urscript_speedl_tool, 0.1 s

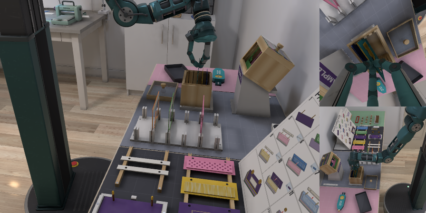R 163 377 1017, -1 100 0, -35 0 94, 0, tips 0 -7 152, 8 5 152, -5 3 153. Base. Camera 535, 1 49 87, 100 -3 0

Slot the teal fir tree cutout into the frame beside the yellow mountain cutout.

speedl(in_tool([-0.001, 0.000, 0.097, 0.00, 0.00, 0.00]), a=5)
rq_move(234)
set_thumb([0.000, 0.000, 0.000])
set_index([0.000, 0.000, 0.000])
set_middle([0.000, 0.000, 0.000])
set_base([0.000, 0.000, 0.00])
